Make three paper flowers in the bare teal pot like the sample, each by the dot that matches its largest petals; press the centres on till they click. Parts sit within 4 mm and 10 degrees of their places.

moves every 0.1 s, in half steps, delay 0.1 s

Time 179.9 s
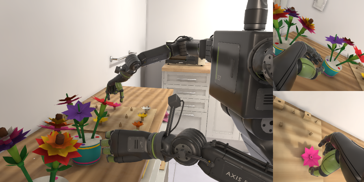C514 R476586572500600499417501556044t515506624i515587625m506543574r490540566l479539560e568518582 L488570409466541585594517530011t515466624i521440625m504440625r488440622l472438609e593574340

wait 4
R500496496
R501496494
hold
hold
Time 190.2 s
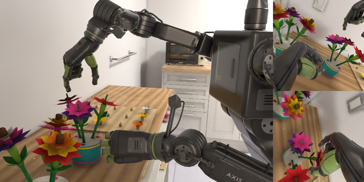C514 R461537440501596527414514452045t515506625i515588625m507543574r490540566l479539559e509494507 L488570409466540585594517530011t515466624i521440625m504440625r488440622l472438609e593574340

R507518616490512501500
R506526611492512501500
R506534609492512501500
R506540609492512501500
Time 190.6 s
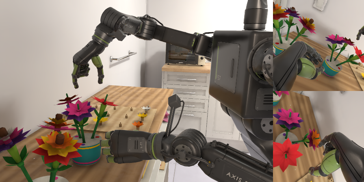C514 R461542464501598520409510459045t515506625i515588625m507543574r490540566l479539559e513497532 L488570409466540585594517530011t515466624i521440625m504440625r488440622l472438609e593574340

R508546606492510501500
R509552602490510501500
R507556597490512501500
R508562593492512501500
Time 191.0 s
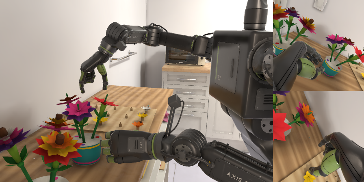C514 R462553486502599513406506466045t515506625i515588625m507543574r490540566l479539559e523505552 L488570409466540585594517530011t515466624i521440625m504440625r488440622l472438609e593574340

R508568589492512503500
R507572583490512503500
R507576577490512501500
R506578569492510501500
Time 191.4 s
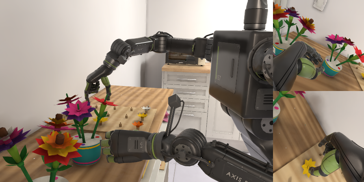C514 R463568505501600506403502474045t515506625i515588625m507543574r490540566l479539559e535514566 L488570409466540585594517530011t515466624i521440625m504440625r488440622l472438609e593574340

R506570553494508503500e532522522
R504558535494508503500e522514515
R502542518496506502500
R503528508498504500500
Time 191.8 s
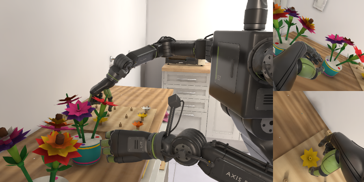C514 R464583515500600501402500480045t515506625i515588625m507543574r490540566l479539559e542519571 L488570409466541585594517530011t515466624i521440625m504440625r488440622l472438609e593574340

R502512502
hold
hold
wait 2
R502498498
